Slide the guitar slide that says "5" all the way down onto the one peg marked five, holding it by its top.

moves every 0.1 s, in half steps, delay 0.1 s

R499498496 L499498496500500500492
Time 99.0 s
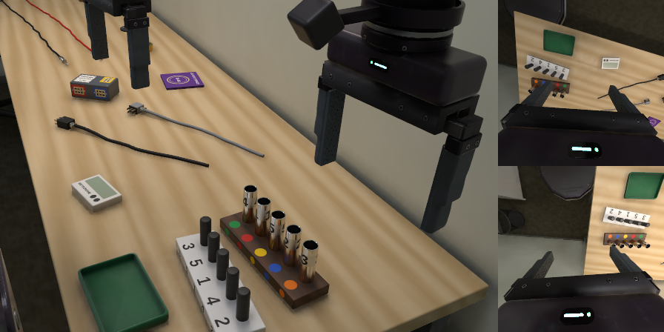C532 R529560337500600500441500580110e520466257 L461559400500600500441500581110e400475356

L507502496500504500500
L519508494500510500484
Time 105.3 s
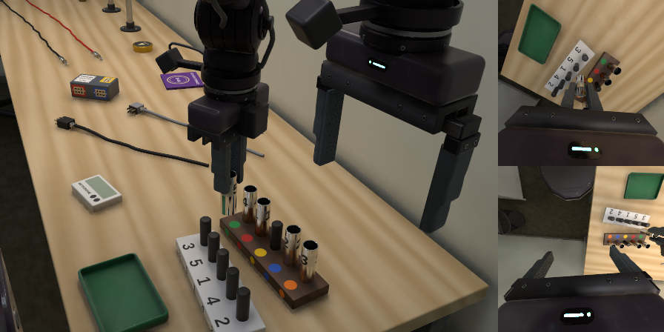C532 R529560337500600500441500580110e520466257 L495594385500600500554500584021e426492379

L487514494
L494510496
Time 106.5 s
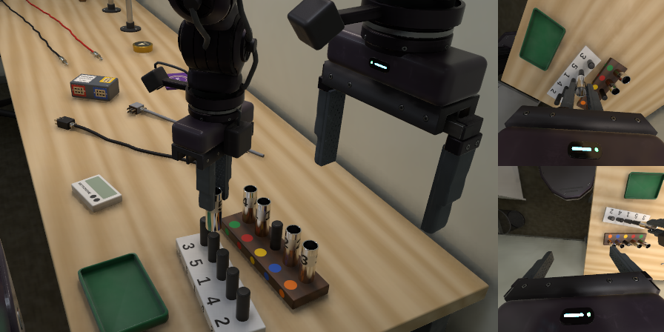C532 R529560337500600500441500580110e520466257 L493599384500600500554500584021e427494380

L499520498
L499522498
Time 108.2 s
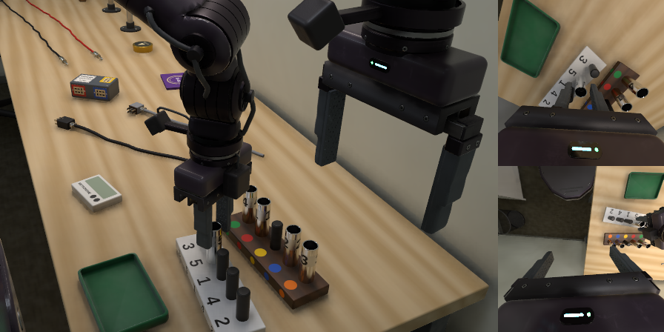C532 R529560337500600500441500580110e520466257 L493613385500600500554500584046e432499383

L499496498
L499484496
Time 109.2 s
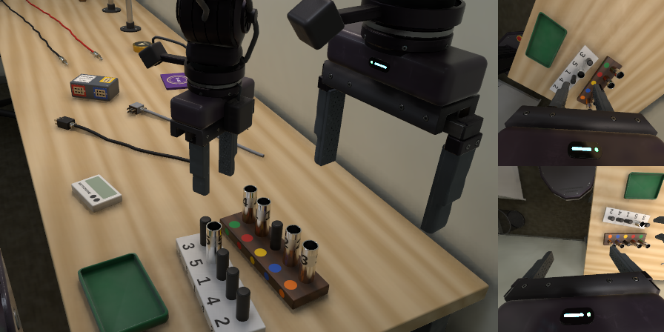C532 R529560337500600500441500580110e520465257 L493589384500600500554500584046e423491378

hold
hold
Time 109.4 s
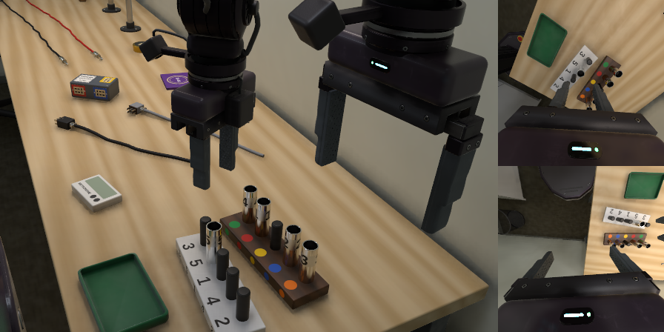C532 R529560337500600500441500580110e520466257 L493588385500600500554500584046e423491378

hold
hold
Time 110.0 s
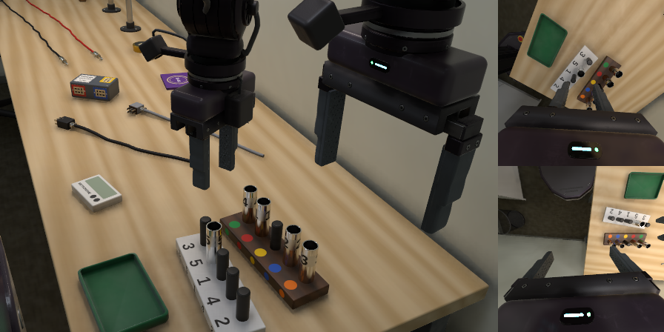C532 R529560337500600500441500580110e520465257 L492588385500600500554500584046e423491378

hold
hold
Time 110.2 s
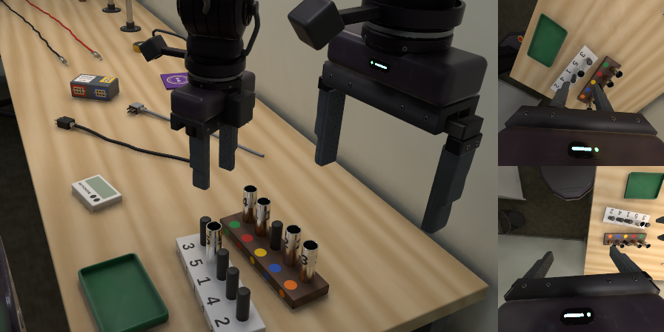C532 R529560337500600500441500580110e520465257 L492588385500600500554500584046e423491378

done
